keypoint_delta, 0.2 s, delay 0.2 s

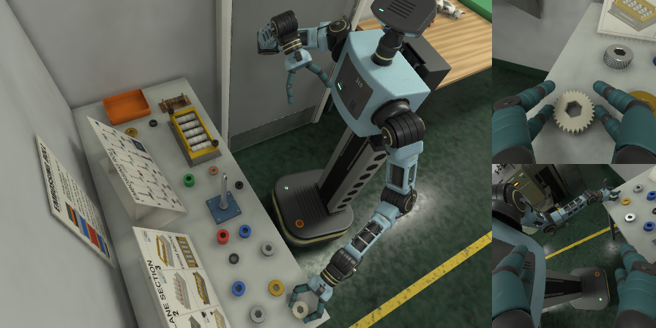R 252 681 737, 44 63 -64, -89 41 -20, 112, tips 19 -66 131, 19 66 131, -19 66 131, -19 -66 131. L 258 1104 148, -60 54 -59, -71 0 71, 47, tips 19 32 131, 19 -31 131, -19 -35 131, -19 35 131. Base. Camera 1893, 6 83 55, 100 -7 0

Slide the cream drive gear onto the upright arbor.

R500500500500500500500500500 L482438539485498529478499510t500500500i500499500m500509499r500493499
